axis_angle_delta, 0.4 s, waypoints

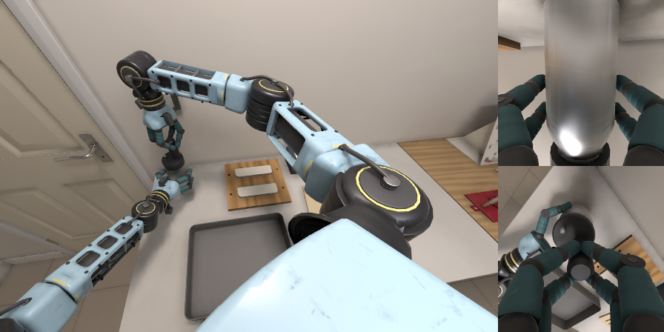R 587 -204 249, 0 0 -100, 15 -99 0, 0, tips 19 -8 130, 19 8 130, -19 8 131, -19 -8 131. L 594 -187 97, 58 -74 -35, 78 62 0, 71, tips 19 43 131, 19 -44 131, -19 -43 131, -19 43 131. Base. Head -47 49. Camera 108 -58 642, 45 -48 -76, -73 -68 0

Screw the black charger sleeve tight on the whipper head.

right position: 0.1 0.0 -0.1; rotation: 0.00 0.00 -1.00 54.3; thumb: 0.0 0.5 -0.2; index: 0.0 -0.8 -0.3; middle: 0.0 -1.1 -0.5; ring: 0.0 0.9 -0.3
left position: 0.0 0.1 -0.2; rotation: -0.35 0.36 0.87 0.1; gripper: 5.6; thumb: 0.0 -1.5 -0.1; index: -0.1 2.5 -0.3; middle: -0.1 2.5 -0.3; ring: -0.1 -2.5 -0.3
base: 0.0 0.0 0.0
